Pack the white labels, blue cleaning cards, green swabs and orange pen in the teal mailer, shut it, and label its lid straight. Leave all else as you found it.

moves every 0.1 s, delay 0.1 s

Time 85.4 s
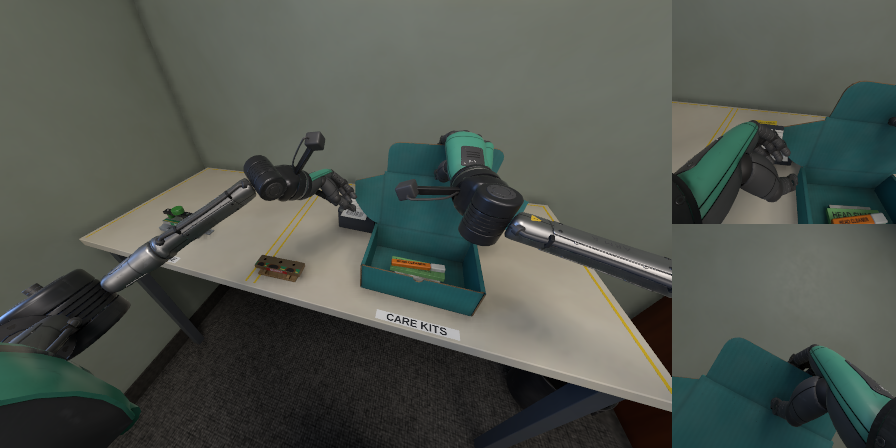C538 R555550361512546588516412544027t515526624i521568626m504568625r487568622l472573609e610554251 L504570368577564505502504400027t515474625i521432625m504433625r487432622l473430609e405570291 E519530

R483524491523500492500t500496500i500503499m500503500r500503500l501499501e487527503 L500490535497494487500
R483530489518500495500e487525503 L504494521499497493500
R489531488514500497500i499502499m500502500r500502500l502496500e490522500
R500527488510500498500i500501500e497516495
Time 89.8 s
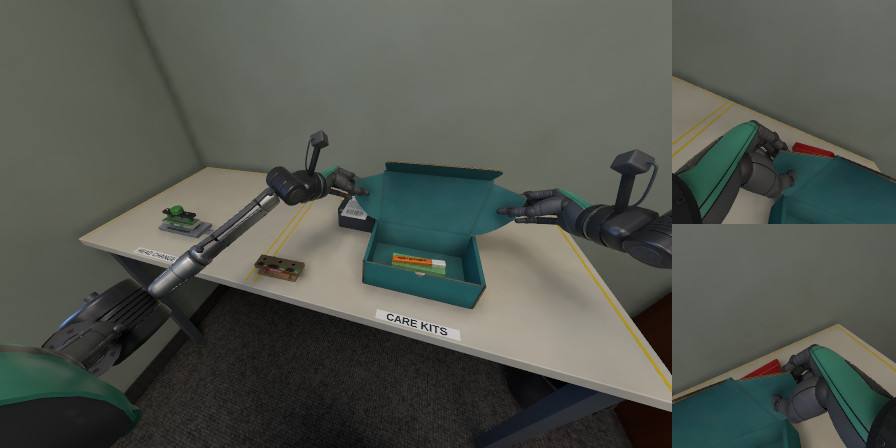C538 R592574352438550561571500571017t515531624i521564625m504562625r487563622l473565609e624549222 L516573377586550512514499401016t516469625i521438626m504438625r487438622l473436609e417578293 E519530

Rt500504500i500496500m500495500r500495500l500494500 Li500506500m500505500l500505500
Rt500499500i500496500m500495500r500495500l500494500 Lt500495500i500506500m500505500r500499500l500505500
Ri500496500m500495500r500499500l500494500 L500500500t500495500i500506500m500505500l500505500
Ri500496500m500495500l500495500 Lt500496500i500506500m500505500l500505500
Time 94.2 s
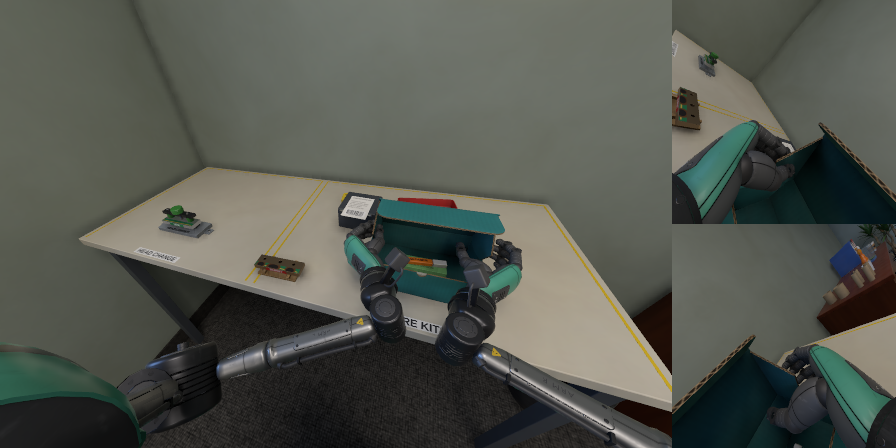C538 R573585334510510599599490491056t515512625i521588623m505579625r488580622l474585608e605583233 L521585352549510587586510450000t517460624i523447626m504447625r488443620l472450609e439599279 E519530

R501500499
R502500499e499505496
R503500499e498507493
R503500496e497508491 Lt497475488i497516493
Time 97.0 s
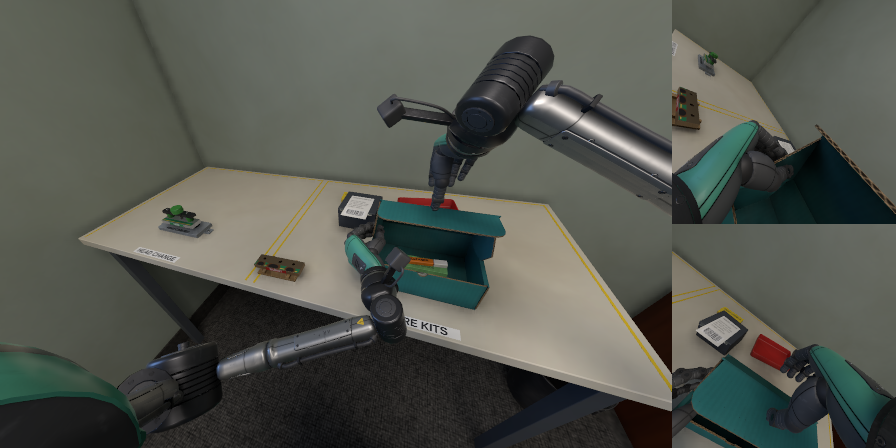C538 R546555341504599512530488595055t515512625i521582625m504582625r488582622l473585609e599544263 L521585351549510586586510450000t514460624i519447626m504447625r488443620l472450609e439600280 E519530

R500502500
R501509498500501500500 Li496515493
R503517496500502500500 Li498517492
R502520496501502500500
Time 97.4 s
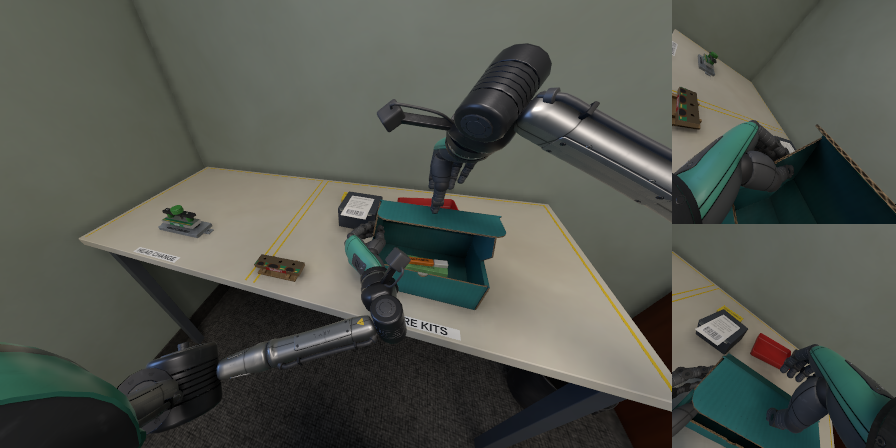C538 R547559340504599511531488594055t515512625i521582625m504582625r488582622l473585609e600546262 L521585351550510586586510450000t515460624i523447626m504448625r488443620l472450609e439600279 E519530

R501519497503501499500 Li496516493
R500520499504500499500 Lt495473488i493510496m501503498
R500521501504500499500 Li494512495
R502521505503500499500 Lt498474488i499517492
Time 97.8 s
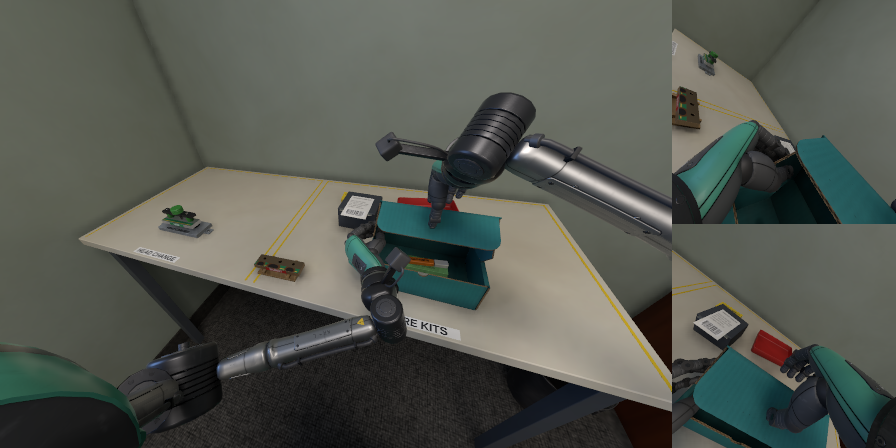C538 R547565340505599516532484593054t515512624i521582625m504582625r488582622l473585609e601549260 L521585351550510586586510449000t514460624i521447626m504448625r488443620l472450609e439600280 E519530

R503520508501500499500t500503500i500497501m500497500r500497500l500495500 Lt499482493i498513495
R504518511497500501500i500498501m500499500r500495500 Lt499495498i499504498m500501499
R504515512494500502500t500508499i500496500m500498499r500495500l500494500 Lt501501500i501499500m499500500r500499500l500499500
R504513512492500502500 Lt501501500i501498500m499498500r500498500l500498500
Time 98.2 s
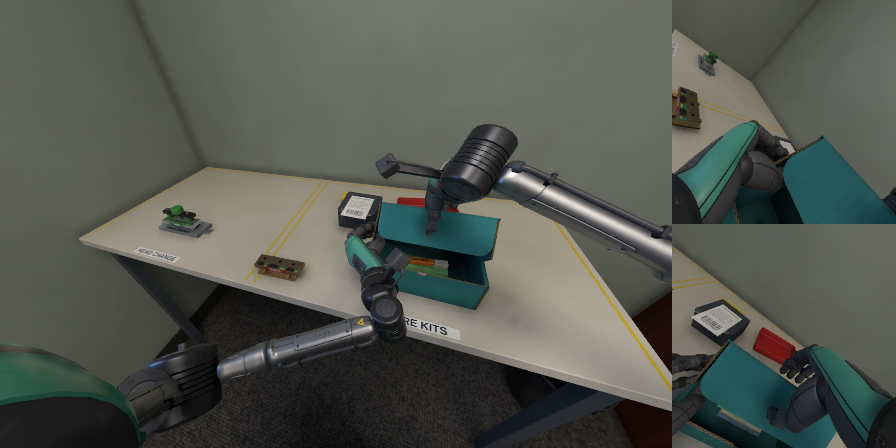C538 R548572343505599514532485594051t515513624i521580626m505580625r488579622l473580609e601553260 L521585351550510586586510450000t513462624i520447626m505447624r488443620l472450609e439600280 E519530

R504511510493500502500 Lt501499499i501499500m500499500r500499500l500499500
R503507506496501502500t501505500 L499500501t500499499i501499500m500499500r500499500l500499500
R502505503r500499500 L498499501t501503499i500496500m500496500r500496500l500496500
R501504501 L497499501t501510500i500489500m500489501r500489501l500485500
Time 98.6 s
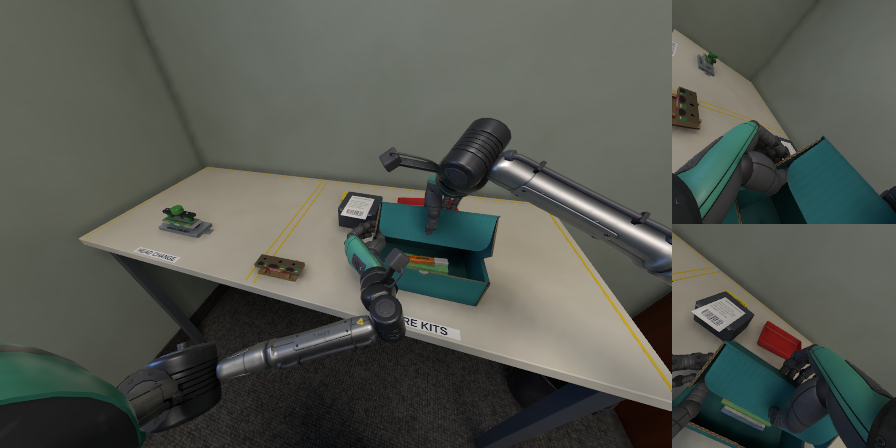C538 R549575345502600506533493594049t514515624i521578625m505579624r488577622l473578609e599553261 L521586352550510586586510449003t513464624i521445626m504446624r488441620l472449609e439599280 E519530

Re502497499 L496499498t502516500i500485500m500485501r500485501l499483500
L494499487t503517499m500487501r500488501
L492497476t504515499r500494500l500491500
L490497470t504510499r499500500l501494500
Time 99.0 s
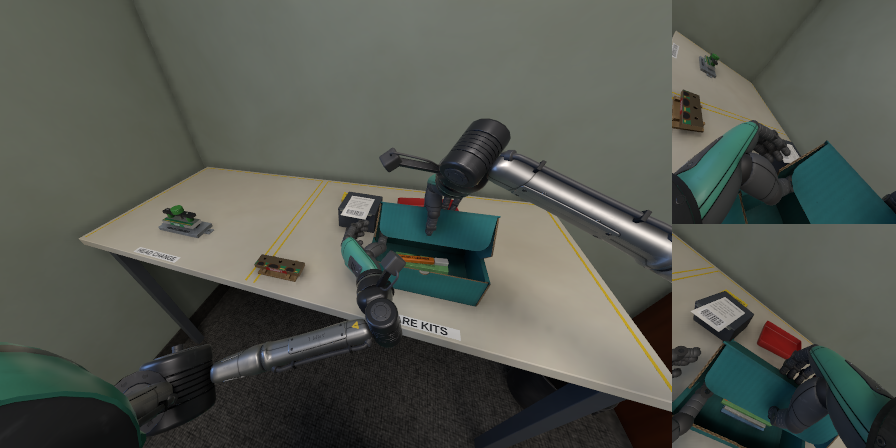C538 R549575345502600506533493594049t514515624i521578625m505579624r488577622l473578609e600552261 L518585347550510586586510449035t513481623i521430626m504430625r488426621l472431609e436600277 E519530

L489497472500501503500t504505500r500503500
L487499485500504513500t501497501e475493500
L485501499501508522500t499493501e465484509
L482502512502510528500t498492501e458476512
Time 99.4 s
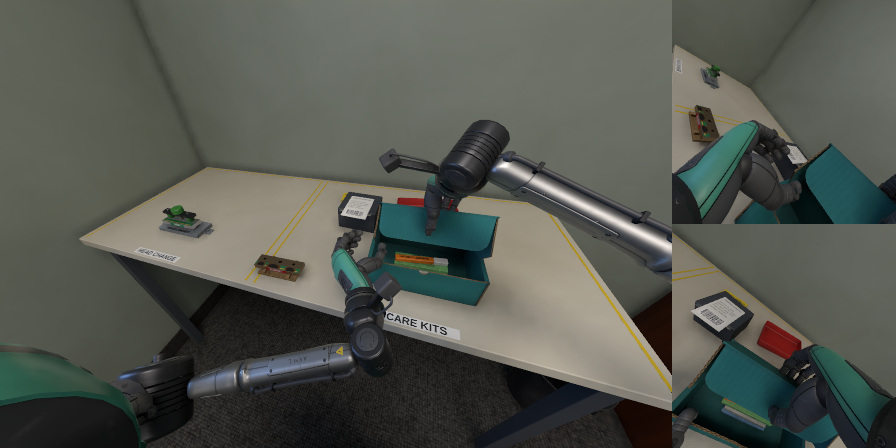C538 R549575345502600507533493594048t514515624i521578625m505579624r488577622l473578609e600552262 L514584340552516584582520446039t517484624i521430626m504430626r488429621l473427609e430600276 E519530

L480504517502511530500e457472511
L480503519502511530500e459468511
R500503500501500499500 L481503518502511530500e462467509
R499508496506500497500 L483502517502510530500e466465507
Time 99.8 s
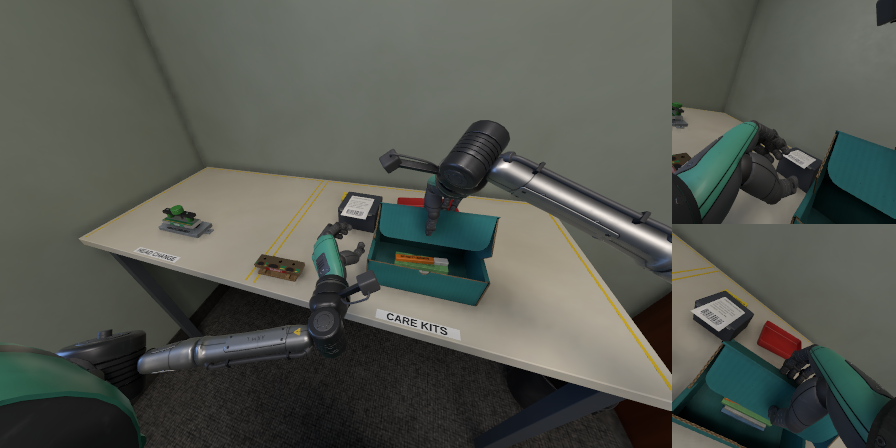C538 R549575345503600507533492594048t514516624i521578625m505579624r488577622l473578609e600552261 L505587346553538576554554435032t515477624i521430626m504429626r488429621l473427609e410586281 E519530

R497514491511500496500 L483502516502510530500e470464506
R496517487515500495500r500499500 L484502516501511529500
R496520487516500494500t502507500i500497500m500497501l500499500 L484503517501511530500
R496520489517500494500i500496500l500498500 L484503518502511530500
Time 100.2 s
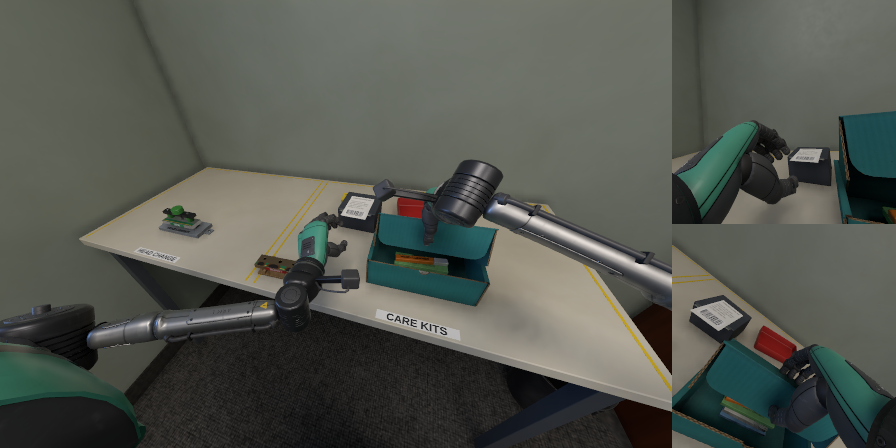C538 R548581341509596526531473591048t514516624i521579625m505579625r488577622l473578609e604557256 L498588353543557570517571431032t515477624i521430626m504429626r488429621l473427609e399572283 E519530

R497521490517500494500t501505500i500497500m500498500 L484504518502510529500
R497522490517500494500t500501500i500499500m500500499r500500499l500501500 L484504518501510527500
R497521491514500495500t500499500i500502500m500502499r500501500l500502500 L486503516501509524500
R497514492503500500500t500498500i500502500m500503500r500502500l500503500 L492501509501505515500
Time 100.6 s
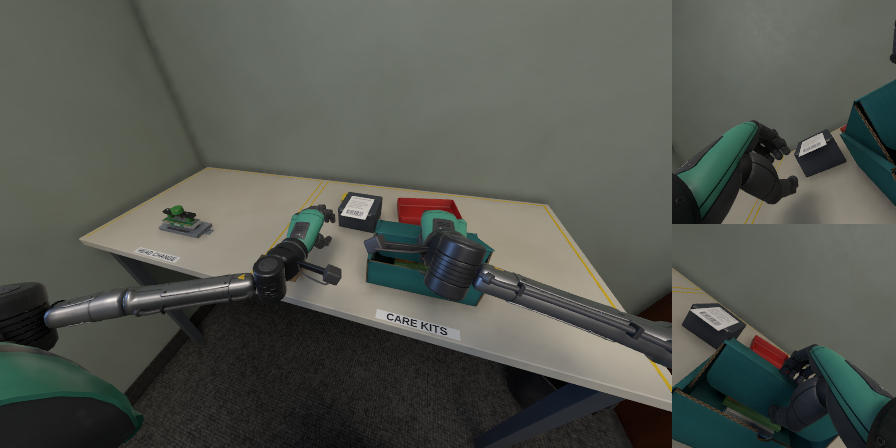C538 R547588338517587547528450582049t514515624i521579625m505580625r488577621l472578609e605563251 L491590360528570566479571433032t515477624i521430626m504429626r488429621l473427609e393561283 E519530

R497506492489500504500t500498500i500503500m500503500r500503500l500503500 L497500503
R498500494478500508500t500499500i500502500m500502500r500502500l500504500e498490508 L500500500
R498499495472500510500t500496500i500504500m500504500r500508500l500509500e495487512
R498499496471500510500t501493500i500506500m500506500r500510500l500510500
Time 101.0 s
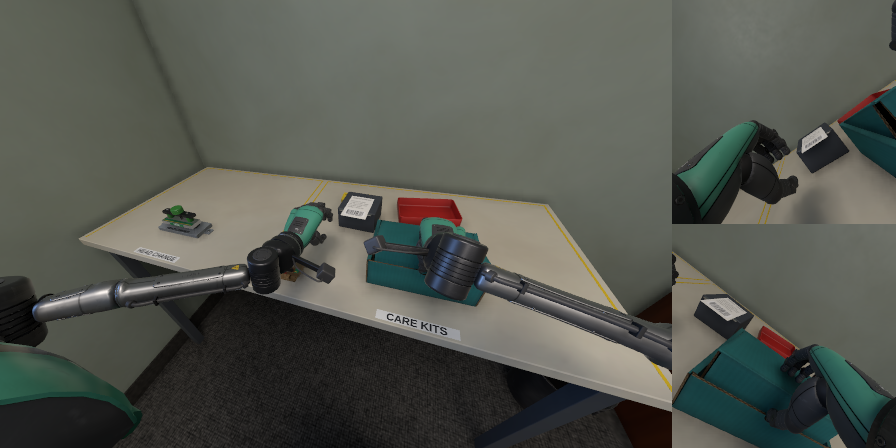C538 R545589335510595530531469590058t514512624i521584625m504585625r488581622l472581609e605562252 L490590360525571566475571434032t515477624i521430626m504429626r488429621l473427609e393560282 E519530

R498501496473500509500t501494500i500506500m499506500r500508500
R499504497478500508500i500504500r500503500
R499507497482500506500i500499500
R500508498488500504500i500498500m500498501
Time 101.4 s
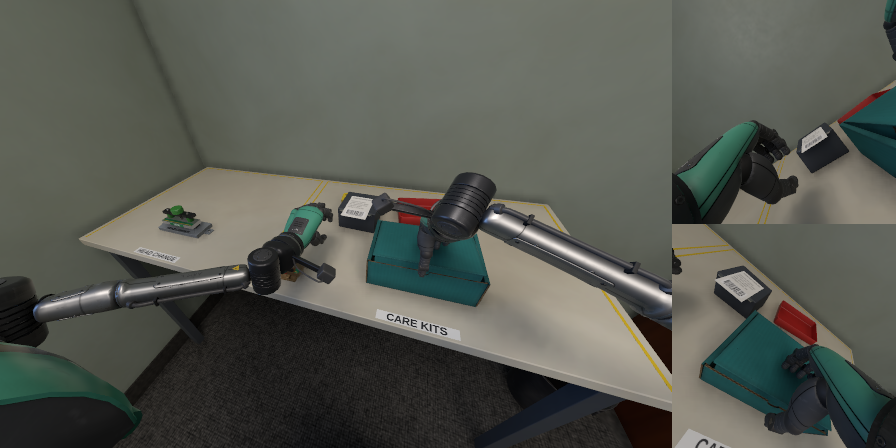C538 R544591332498600493533507594072t515505624i521591625m504594625r488589622l472590609e601559257 L490590360525571566475571434032t515477624i521430626m504429626r488429621l473427609e393560282 E519530

R499508498493500503500m500497501
R500508498m500496501
R500507499m500496501
R500508499499500500500m501495501
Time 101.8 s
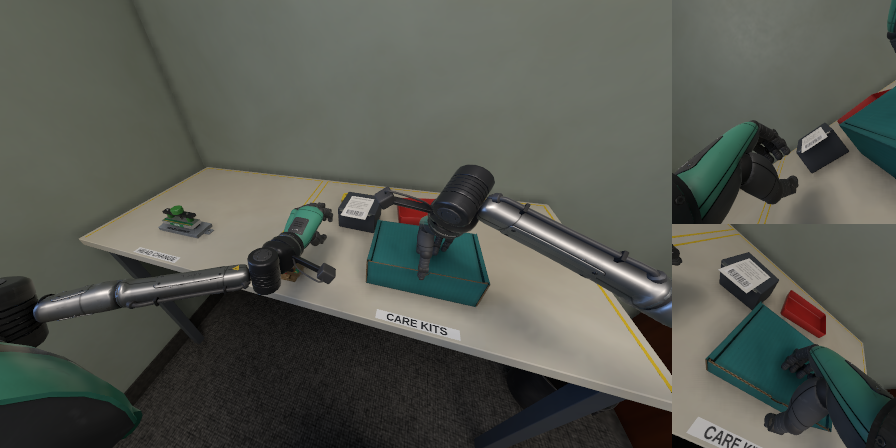C538 R544592332495599488532513594071t515505624i521589625m504594625r488589622l472590609e600560258 L490590360525571566475571434032t515477624i521430626m504429626r488429621l473427609e393560283 E519530

Rm501494501
hold
Rm501494501
Rm500493502
hold
Lt500501500i500498500m500501499
Rm501492501 Lt500509502i499488502m500512492r500507497l500502500
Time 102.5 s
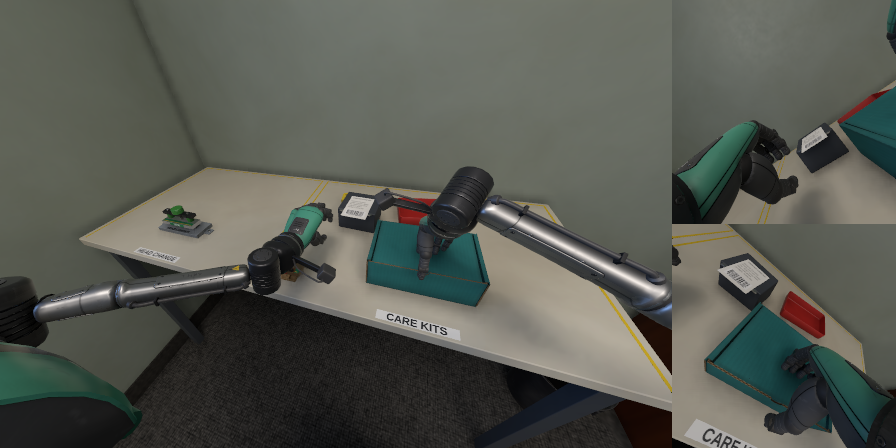C538 R544592332496599489533512594070t515505624i521588625m504592625r488589622l472590609e600560258 L490590360525571566475571434032t515477624i521430626m504429626r488429621l473427609e393560283 E519530

Rm501492501 Lt500522501i497476501m501525475r501522484l503516494
Lt500530499i495470498m502525463r502531463l507532477
Lt500527497i495476496m502513462r502522455l506532459
Lm501502475r501510464l504517459
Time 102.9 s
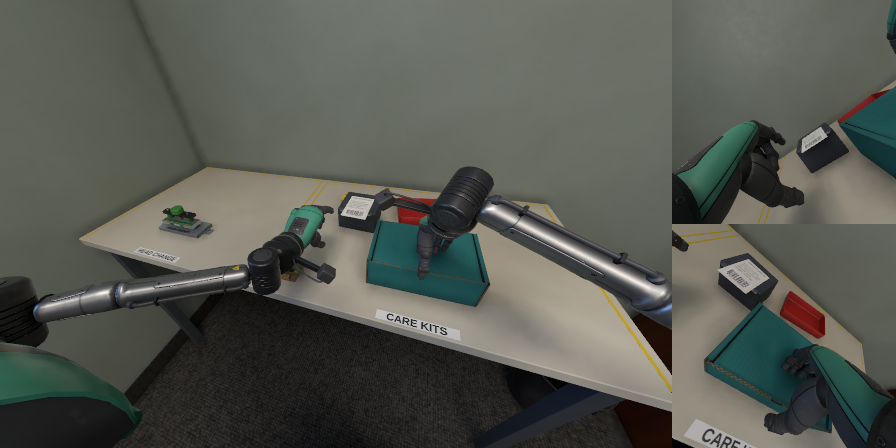C538 R544592332496599489533512594069t515505624i521588625m504590625r488589622l472590609e600560258 L490590360525571566475571434062t515505625i517399625m506456589r489460587l479458588e393560283 E519530

Lm500500487r501501480l500503476
Lm500501494r500500492l500499492
Lr500499496l500500498
Li500504501l500500496
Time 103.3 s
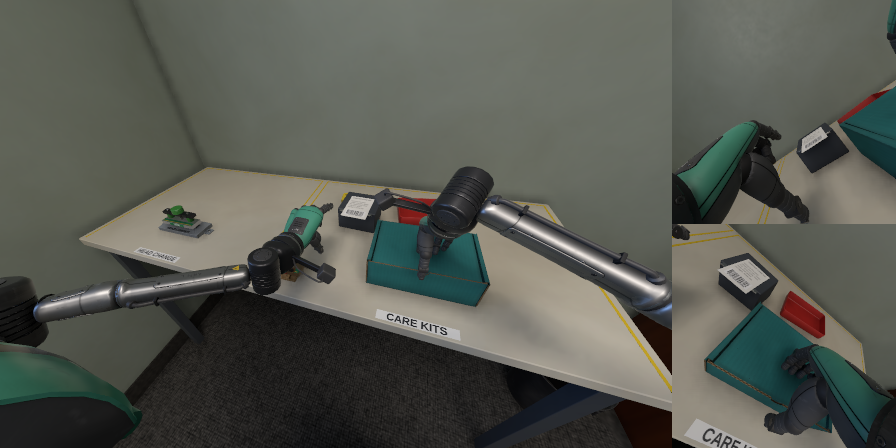C538 R544592332496599489533512594068t515505624i521589625m504589625r488589622l472590609e600560258 L490590360525571566475571434072t515512623i515394624m506456575r490460567l479462563e393560283 E519530

R500501498498497501500i500499500 L506500506t500494502i500511502
R500492499498492501500 L515498515t500489501i500516501
R502486505500484501500m500498501 L526496524t500489501i500514500e524514520
R505484513502476502500i500499500m500498500 L533494530t500488500i500512500
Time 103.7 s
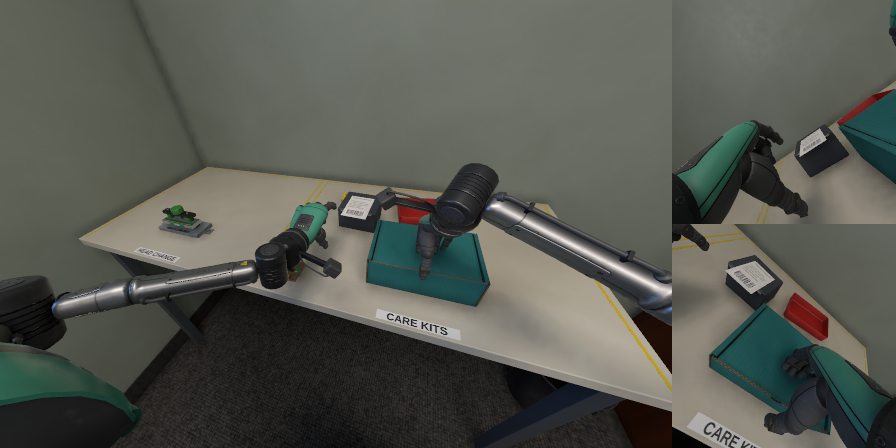C538 R544590332497599487522513597066t515505624i521588625m505585626r488589622l472590609e602559257 L496590366525571566475571434054t515503625i515410625m506456575r490459566l478461560e398564287 E519530

R506489518502471502500t500506500i500493500m499493499r500494500l500494500 L532495529t500489500i500512500
R508492520503469502500t500512500i500488500m499488499r500489500l500489500 L526496524t500488500i500513500
R508493521503469502500t500512500i500488500m500487499r500488500l500489500 L516497515t500488500i500512500
R508493521503469502500t500511500i500488500m500489500r500488500l500489500 L507498506t500489500i500505500
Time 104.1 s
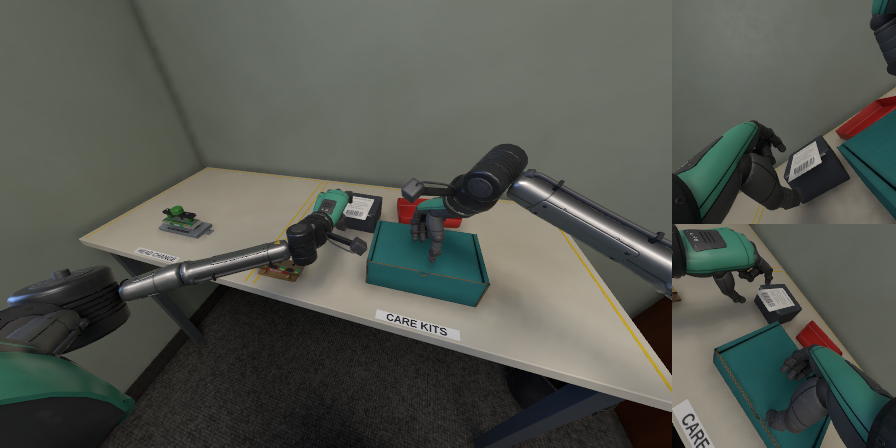C538 R547586340499599489480511597046t515515625i521578625m504574625r488580622l472580609e603557256 L506588376525571566475570433034t515489625i515425625m506456575r490459566l478461560e409569294 E519530

R507493521504469502500t500510500i500490500m500495500r500488500l500494500 Lt500490500i500504500
R507493520504468501500t500509500i500495500m500497500r500495500l500495500 Lt500491500i500503500
R507493520504468501500t500503500i500496500r500495500l500495500 Lt500499499i500506499m500500499
R507493520503469502500t500503500 Lt501490498i501516497m500500497r500500497l501499498
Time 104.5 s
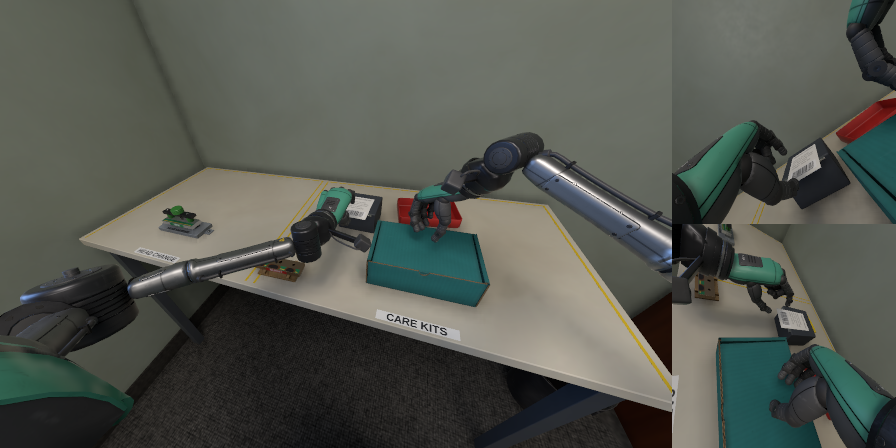C538 R550584348501600493444507583030t515524625i521569625m504568625r488570622l472573609e601556259 L507588376525571566475571434022t515479625i515428625m506457575r490459566l478461560e409569294 E519530

R508494520503469502500t500506498i500496499m500497499 Lt500498500i499501500m500499500r500501500l500499500
R508493520503469501500t500502500i500499500m500499500 Lt501490499i501506499m500500499r500500499l500500499
R507494519503471501500t500506499i500497500m500498500 Lt500502501i499492502m500500502r500500502l500500501
R506494517503475501500t501511498i500494499m500498500 Lr500500501
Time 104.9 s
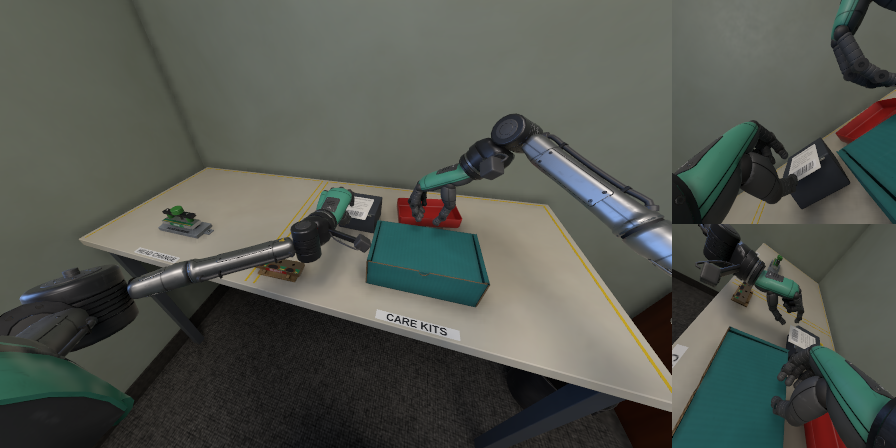C538 R553580357500600497412502547024t515528624i521566625m504566625r488568622l472570609e588550270 L507588376525571566475571434012t516473624i516436624m506456573r490460565l478461559e409569294 E519530

R505496513503479501500t500499500i500501500m500501500
R504498507502487500500 L500500500
hold
R502500500
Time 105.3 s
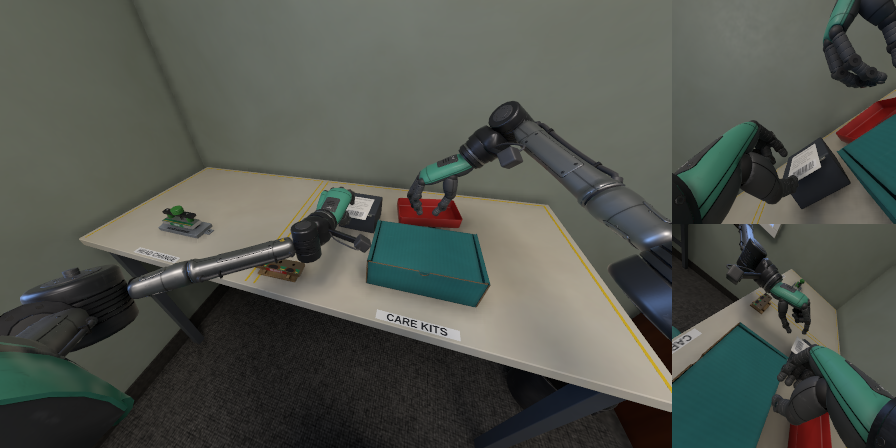C538 R554580361500600500404500529023t515529624i521566625m504567625r488568622l472570609e577542275 L507588376525571566475571434018t515477624i515430626m506457574r490460566l479461559e410569294 E519530

hold
hold
hold
L501510505
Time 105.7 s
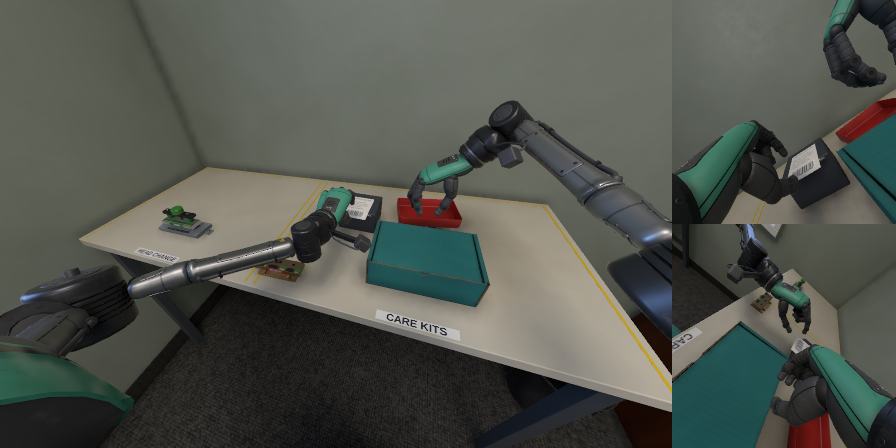C538 R554579361500600500404500529025t515527624i521567625m504567625r488568622l472570609e577542275 L507588376525571566475571434018t515477624i515430626m506457574r490460566l479461559e409569294 E519530

R500500500 L503519511
L505523515
L505518516t500497500i500504500
L506512516t500494500i500506500
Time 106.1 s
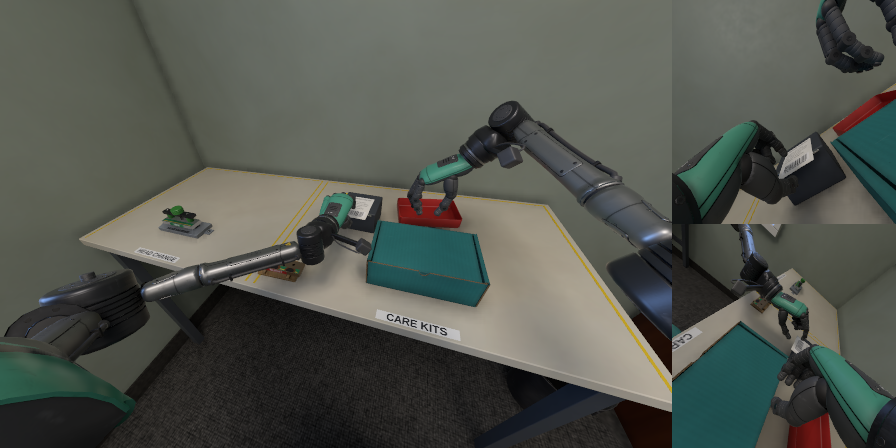C538 R554580361500600500404500529025t515527624i521567625m504567625r488568622l472570609e577542275 L508596381525571566475570433018t515476624i515430626m506457574r490460566l479461559e414573295 E519530

L506506516i500507500e511501507
L504501510t500495500i501507500
L501499504t500496500i501507500
L500497500t500496500i501507500
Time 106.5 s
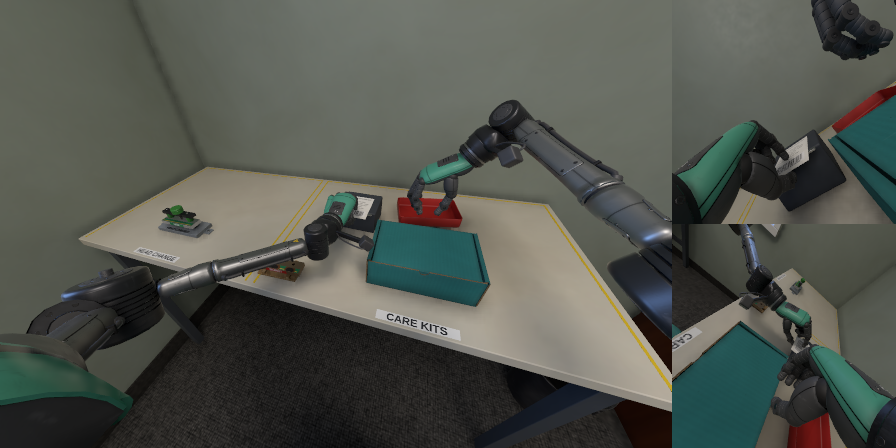C538 R554579361500600500404500529025t515527624i521567625m504567625r488568622l472570609e577542275 L510598386525571566475570433008t515471624i516438626m506457574r490460566l479461559e417573297 E519530

Lt499496500i500507500
L500497500t499496500i500507500
L500497500t500496500i501507499
Lt500495500
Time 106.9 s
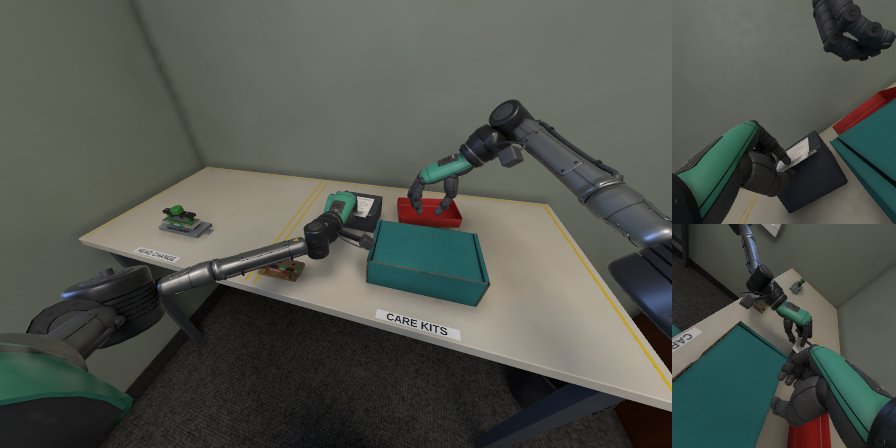C538 R554579361500600500404500529025t515527624i521567625m504567625r488568622l472570609e577542275 L510597386525571566475571434000t515466624i516445626m506457574r490460566l479461559e417573297 E519530

Lt500495500i500502499
Lt500494500
Lt500497500
Lt500496498i501507498m500500499r500500499
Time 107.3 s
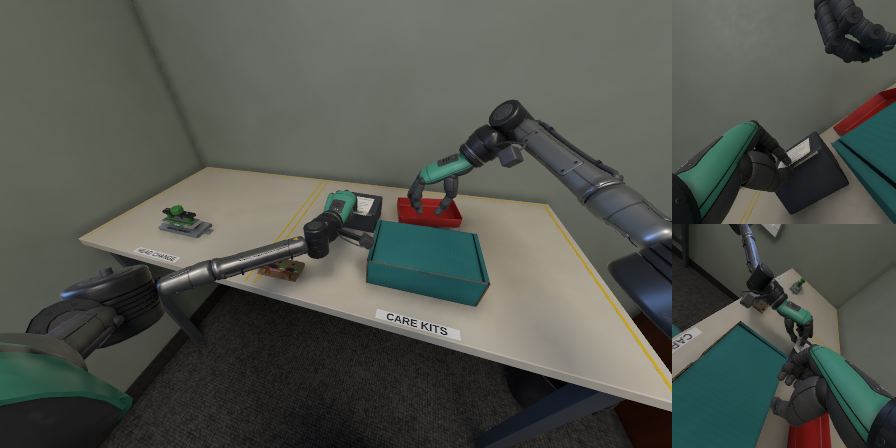C538 R554579361500600500404500529025t515527624i521567625m504567625r488568622l472570609e577542275 L510596386525571566475571434000t515462625i516446626m506457574r490460566l479461559e417573297 E519530

Lt501493497i502512496m500500497r500500497l500500498
L500496501t501490496i502515495l501500497
L501488504m500500497r500500497
L502480505i502513495m500500497r500500497l501499497
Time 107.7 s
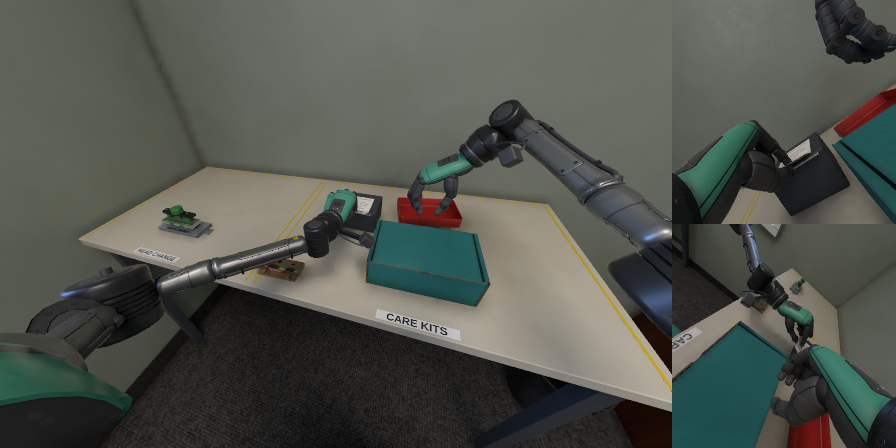C538 R554579361500600500404500529025t515527624i521567625m504567625r488568622l472570609e577542275 L510595386525571566475570433000t515461624i517449625m506456571r490460563l479461557e417572297 E519530

L501472504m500500497r500500497
L500467502m500500497r500500497l500500498
L500464500i502510496m500500497r500500497l500500498
L502464493502500500500m500500497l500500498e496486505
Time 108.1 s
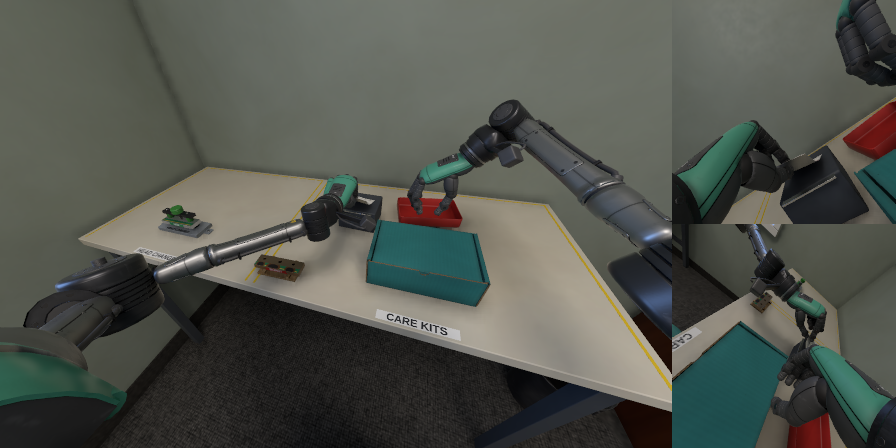C538 R554579361500600500404500529025t515527624i521567625m504567625r488568622l472570609e577542275 L510582388525571566475571433000t515460624i517450625m506456568r490460560l479460554e416568300 E519530

L504467481505499499500e494491501
L506475464508498498500m500500497r500499498l500499498e493501495
L509486447509498497500e493510491
L512495436510498496500e497517489
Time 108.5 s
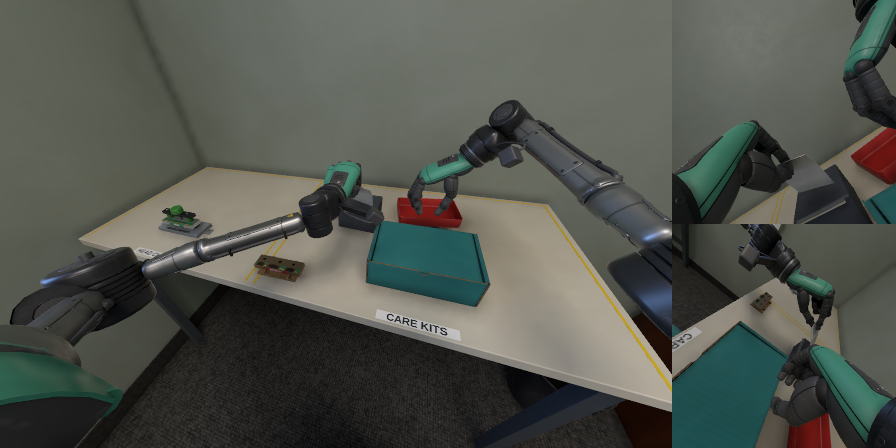C538 R554579361500600500404500529025t515527624i521567625m504567625r488568622l472570609e577542275 L512572378525565572478576439000t515460624i517450625m506456565r490460558l478459552e414566299 E519530

L515503433511498496500m500499498r500499499l500499499e504522490
L525506439510498496500e519528494
L539508449509498496500e538532499
L553508461508498497500r499498499e554531502
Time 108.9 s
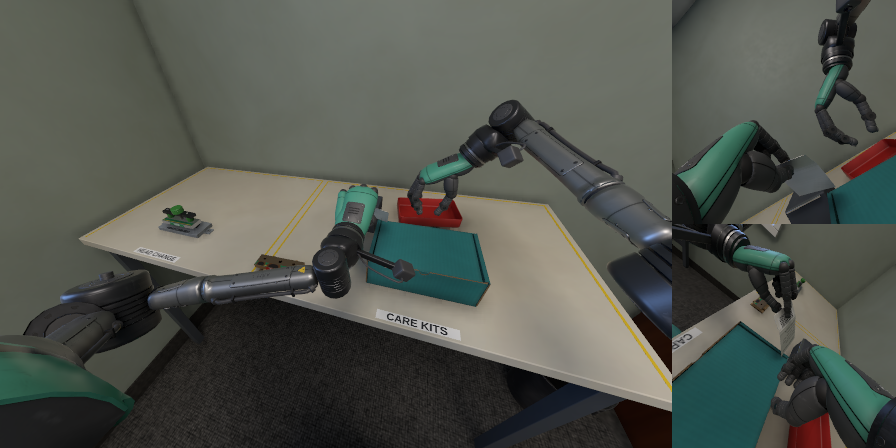C538 R554579361500600500404500529025t515527624i521567625m504567625r488568622l472570609e577542275 L520572353526553581483585450000t515460624i517450625m506455563r490459557l478458551e416574296 E519530

L561507472508498498500e563526503
L558505481506499498500e560518502
L547504487504500499500e549511500
L531501493503500499500e531505499
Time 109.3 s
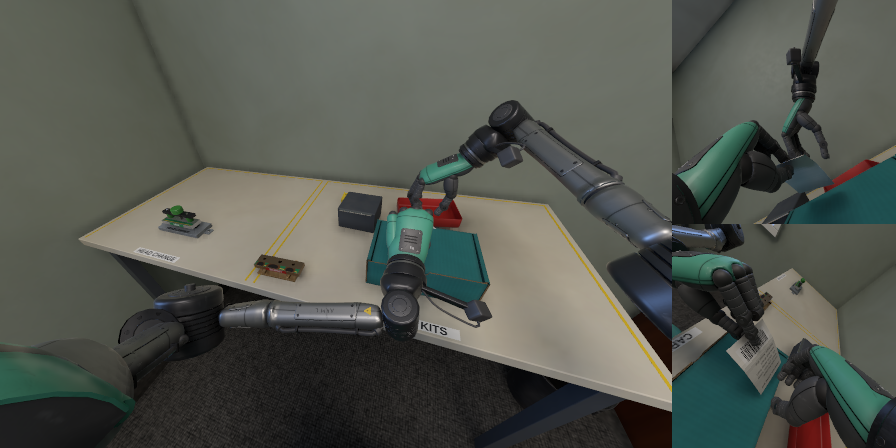C538 R554579361500600500404500529025t515527624i521567625m504567625r488568622l472570609e576542275 L543575343526544586487590458000t515460624i517450625m506455562r490457556l478458551e439585297 E519530

L514500497
L503500499
hold
hold
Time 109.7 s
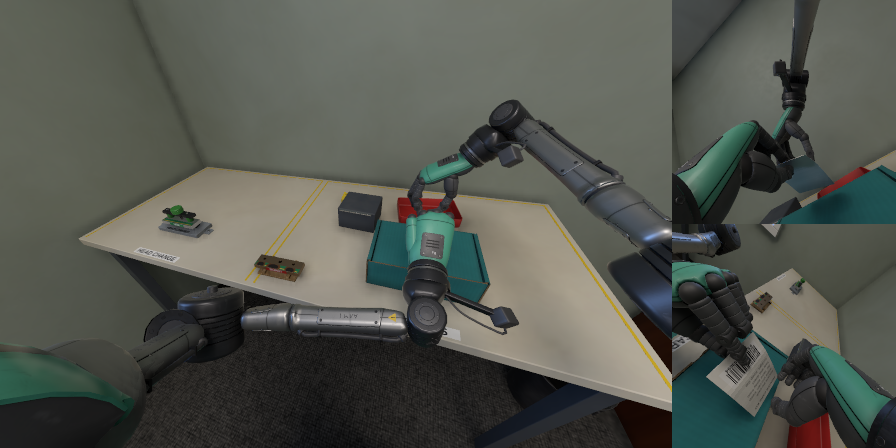C538 R554579361500600500404500529025t515527624i521567625m504567625r488568622l472570609e577542275 L549575342526542587488591460000t515460624i517450625m506455562r490457556l478458551e448586296 E519530

hold
L500509501497495492500t502491497
L501519503494490485500
L502522501495492487500
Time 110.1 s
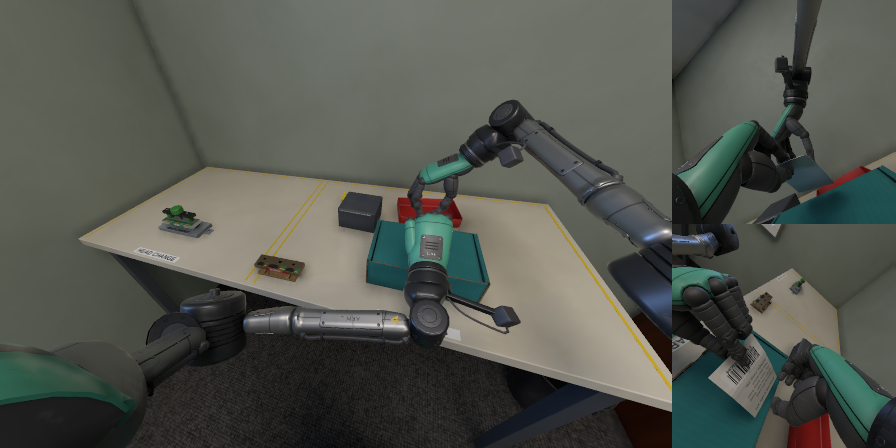C538 R554579361500600500404500529025t515527624i521567625m504567625r488568622l472570609e577542275 L549578342526543587496590457000t515460624i517450625m506455562r490457556l478458551e449587295 E519530

L501518500t502493498i501507497
L499516497t500498499i500503499
L498514495t500501500i500499500
L498511495t500502500i500499500e498501499
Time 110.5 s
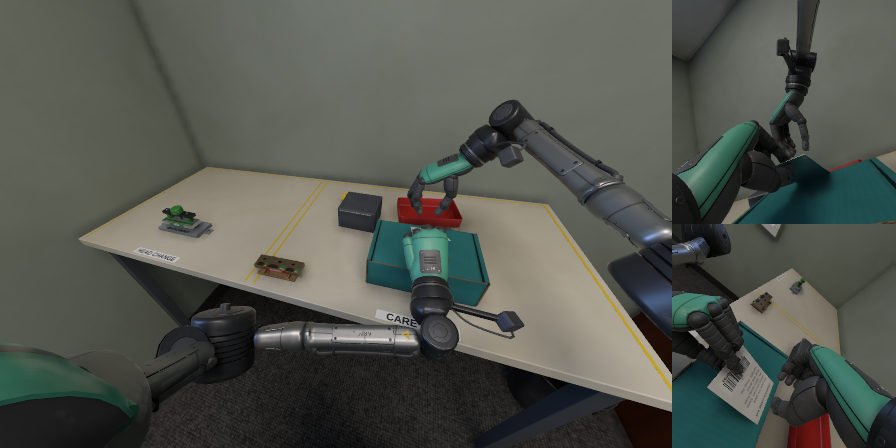C538 R554579361500600500404500529025t515527624i521567625m504567625r488568622l472570609e577542275 L549586341525543587505589454000t515461624i517449625m506455562r490457556l478458551e453592290 E519530

L499508496t500502500i500498500
L499503498t500503500i500497500
Lt500506500i499492500m500500502r500501501l500501501
Lt500508500i498491500r500501502l500500503
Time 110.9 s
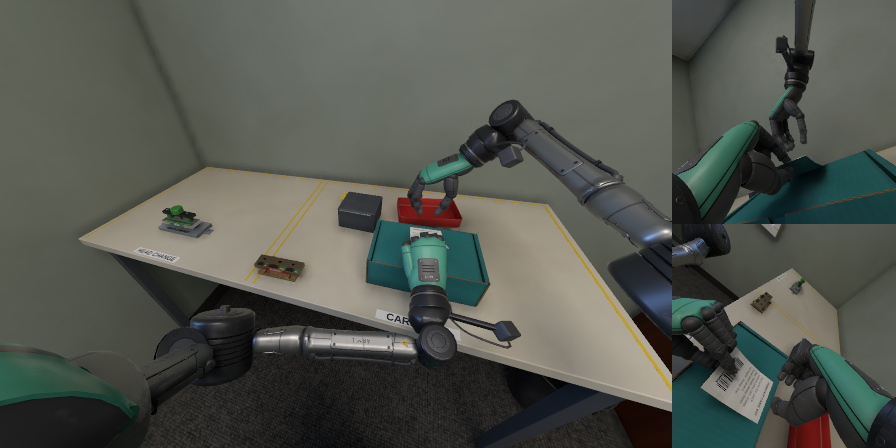C538 R554579361500600500404500529025t515527624i521567625m504567625r488568622l472570609e577542275 L548588340525543587505589454000t515464624i517446625m506455563r490457556l478458551e452592290 E519530

Lt500508500m500500505r500502506l500501504
Lt500506500m500503506r500501504l501503504
Lm500501507r500502504l501502505
Lm500500505r500502503l500500503
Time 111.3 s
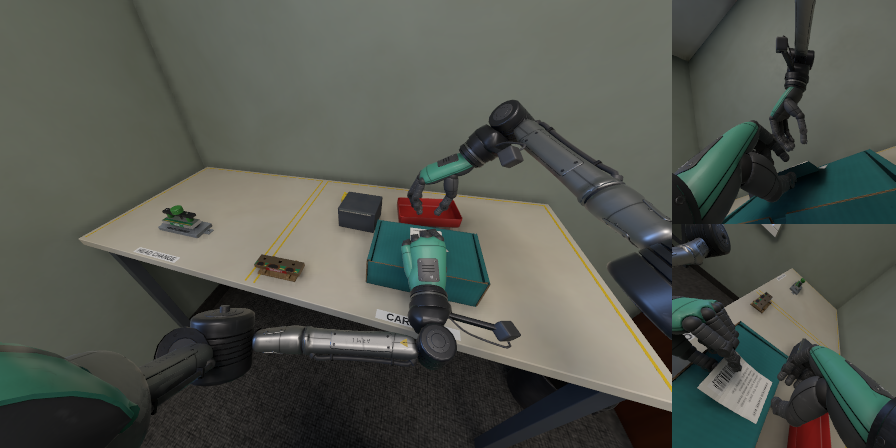C538 R554579361500600500404500529025t515527624i521567625m504567625r488568622l472570609e577542275 L548588340525543587505589454009t515472624i515439625m506457568r490459561l478460555e452592291 E519530

Lm500499504r500501503l500499503
R500502499 Lt501500501l501500502
R499511496 Lt501499501m500500502r500500502l501500501
R499521493 Lt501498501r500500502l501501501
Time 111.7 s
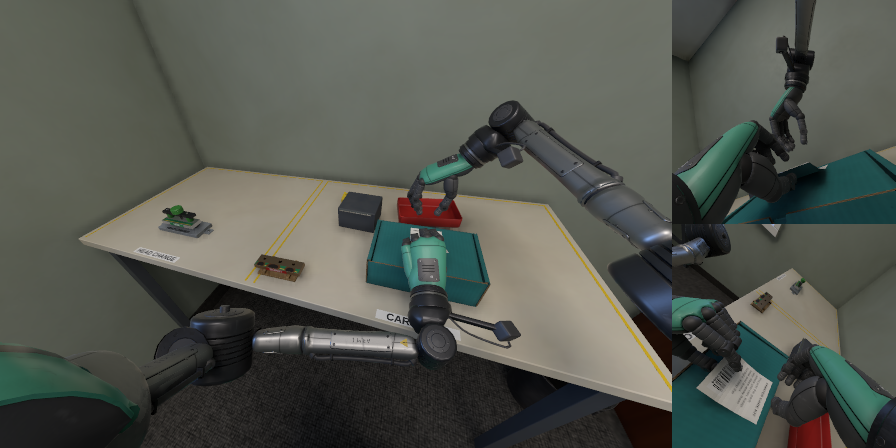C538 R554580360500600500404500529025t515527624i521567625m504567625r488568622l472570609e577542275 L548588340525543587505589454010t515473624i515439625m506457573r490461564l478460559e452592291 E519530

R498527493 Lr500499501
R499527494 Lt500498500r500499501
R498523495e507512495
R499519497e505508496
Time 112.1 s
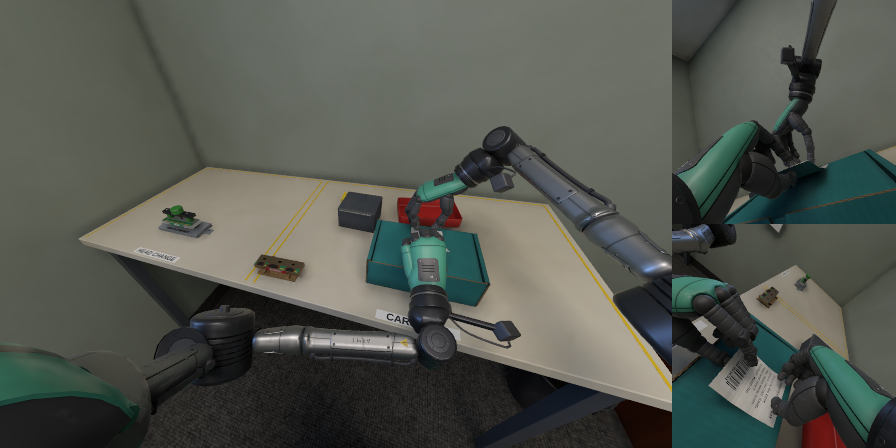C538 R554591358500600500404500529025t515527624i521567625m504567625r488568622l472570609e581550272 L548588340525543587505589454008t516471625i515439625m507457574r490460566l479461560e452592290 E519530

R499515498 Lt500499499
R500514499
R501515499 L500500498t500498499
Rt501506499i500498500m500499500 L500500497t499497499
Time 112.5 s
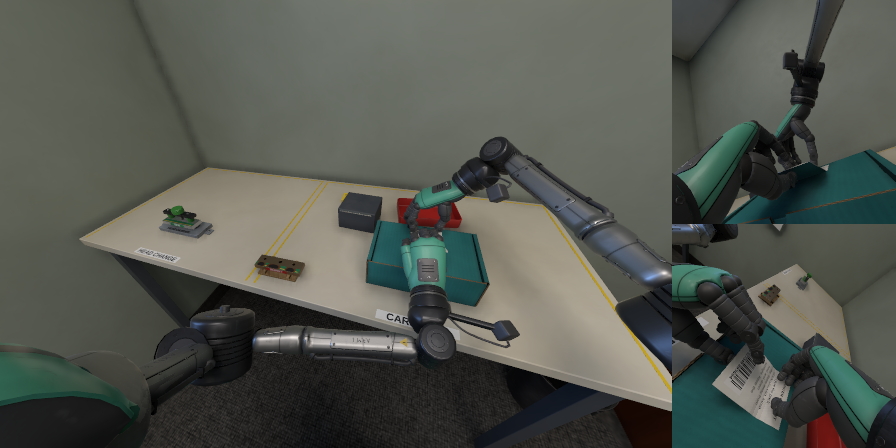C538 R553593358500600501404500529025t515526624i521567625m504567625r488568622l472570609e583552272 L548588341525543587505589454009t516472625i515439625m507457574r490460566l479461560e452592291 E519530

Rt501512498i500495499m500498500 L500500497
Rt502518495i500492498m500496499
Lt500496499
Rt502515497
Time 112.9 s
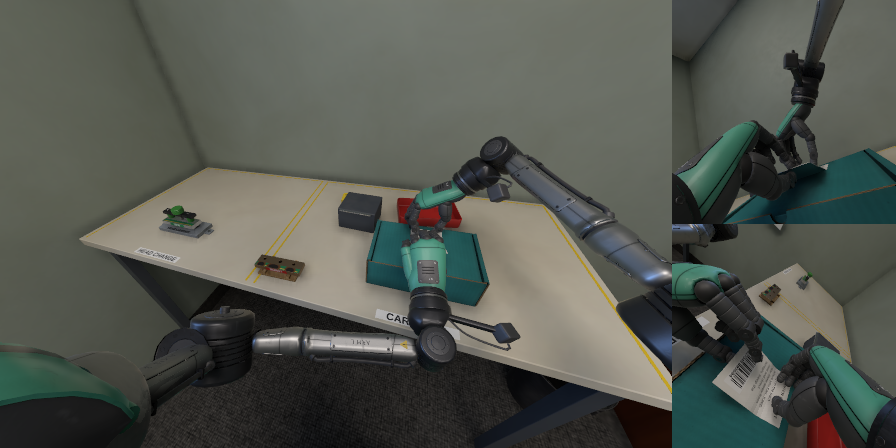C538 R553594358500600501404500529008t516538621i521559623m504562623r488568622l472570609e583553272 L548588340524543587505589454008t514470624i515439625m507457574r490460566l479461560e452592291 E519530

Rt500502500i500501501m500502501
R503510499t499493503i500506503m500505503 L500499499
R503507499t499490503i500507503 L500499498
R502506500t499489504m500506503 L498498491
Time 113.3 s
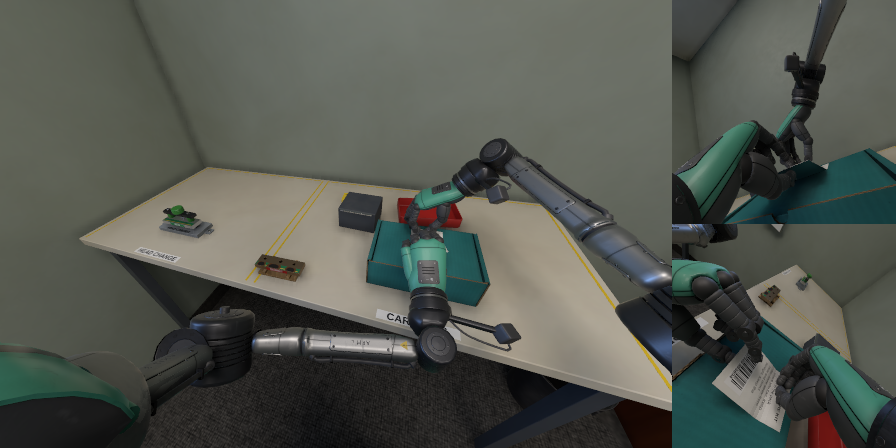C538 R553594358499600501404499529003t517541620i521558622m504561622r488567622l472570609e583553272 L548588340525543587505589454006t515469624i515439625m507457574r490460566l479461560e452592291 E519530

Rt499490503i500507502 L494498482t500500501
R501507500i500507502 L491497477t500500501
Rt499491502 L489497476
R501500498t499491502i500506502 L482495485500502501500e480499501
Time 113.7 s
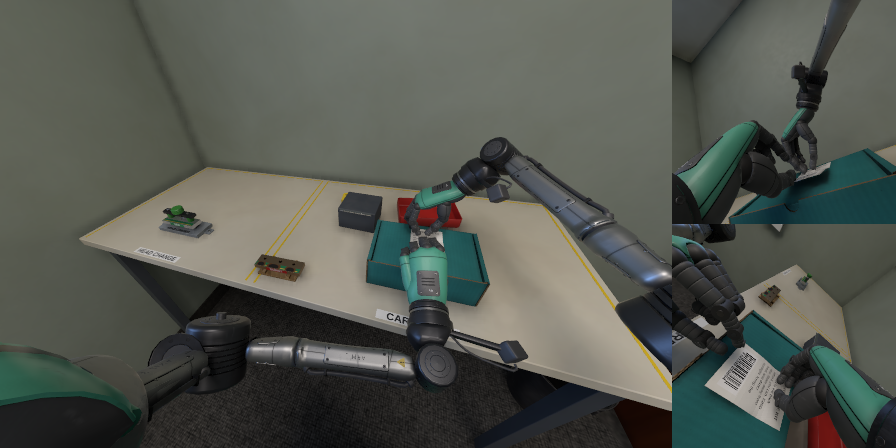C538 R553593358499600500404499529009t516537622i521560623m504563623r488568622l472570609e583553272 L545587332525543587505589454005t515468625i515439625m507457574r490460566l479461560e450594289 E519530

R500490495t499491502m500504502 L470494498501505503500e461491507
R497487488 L461493509502508504500e446483510
R492491478t500496501i500502500 L457492513502509504500e440477507
R492504476m500501500 L457491514502509504500e439472503
